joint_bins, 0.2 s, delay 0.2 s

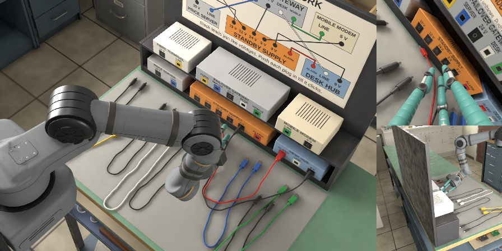R joints 9 40 96 102 95 95 -134, 649 -146 35, 92 20 -34, 33 7 94, 25. Torso joints 909. Base. Camera -137 -605 1257, 48 37 -80, 64 -77 4

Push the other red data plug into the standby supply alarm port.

129 127 133 121 128 127 130 0 128 128 128 128
